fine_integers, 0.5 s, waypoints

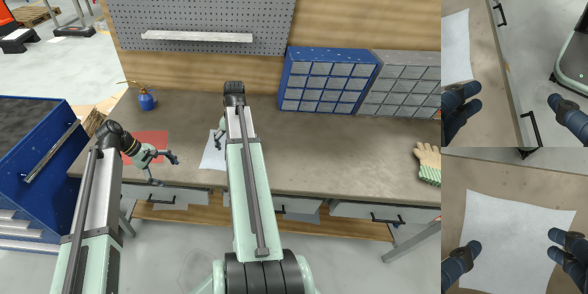R 465 -470 929, 0 1 -100, 57 82 1, 75, tips 0 -47 145, 12 46 146, -12 46 146. L 522 -211 906, -37 -45 -81, -45 85 -26, 76, tips 0 47 145, 12 -46 147, -12 -46 147. Camera 22 -52 1549, 53 -44 -72, -64 -77 0
46465,-47027,92945,-9297,-30008,-113,7533,0,-4656,14510,1151,4587,14649,-1152,4587,14649,52155,-21064,90594,5284,-25515,5173,7553,0,4710,14521,1152,-4552,14674,-1151,-4554,14674

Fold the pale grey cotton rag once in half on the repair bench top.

46829,-46273,92145,-12603,-28777,-130,7672,0,-4665,14504,1152,4691,14666,-1152,4691,14666,46859,-26533,89994,-7295,-24978,10696,7704,0,4770,14537,1152,-4734,14668,-1152,-4733,14668
